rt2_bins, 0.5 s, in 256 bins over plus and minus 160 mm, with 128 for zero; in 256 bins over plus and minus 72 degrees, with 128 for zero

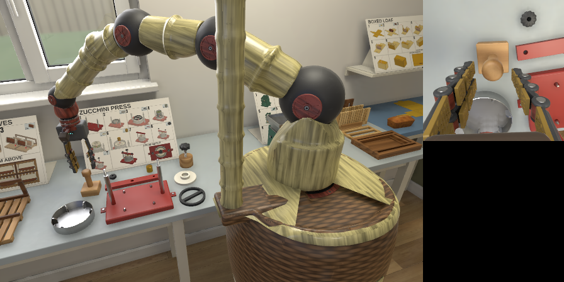R 519 632 133, 1 0 -100, -5 -100 0, 51. Base. Camera -429 319 690, 86 -18 -48, -22 -97 -4

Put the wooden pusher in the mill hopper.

0 128 128 106 128 128 128 156 128 128 128
